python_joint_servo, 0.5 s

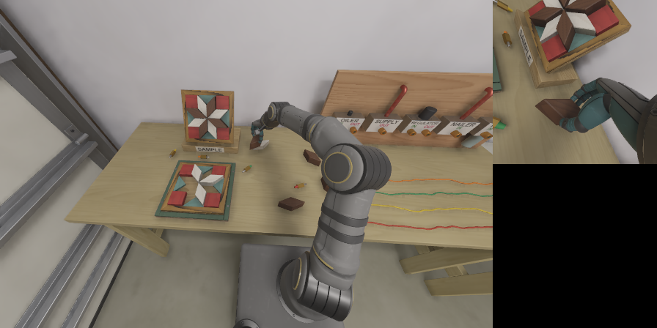R joints 17 32 38 83 -12 36 -13, 592 144 968, 0 0 -100, 86 50 0, 35, tips 13 15 104, 18 63 105, 3 63 105. Torso joints 491. Base. Camera 17 163 1459, 65 3 -76, 5 -100 0
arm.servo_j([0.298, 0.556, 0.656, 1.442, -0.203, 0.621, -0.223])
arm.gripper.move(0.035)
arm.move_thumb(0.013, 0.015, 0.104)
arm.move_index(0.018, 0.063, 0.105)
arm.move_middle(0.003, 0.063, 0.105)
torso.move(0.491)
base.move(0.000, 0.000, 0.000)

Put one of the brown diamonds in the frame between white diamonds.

arm.servo_j([0.083, 0.391, 0.674, 1.639, -0.239, 0.562, -0.027])
arm.gripper.move(0.020)
arm.move_thumb(0.014, 0.029, 0.102)
arm.move_index(0.017, 0.054, 0.103)
arm.move_middle(0.003, 0.058, 0.104)
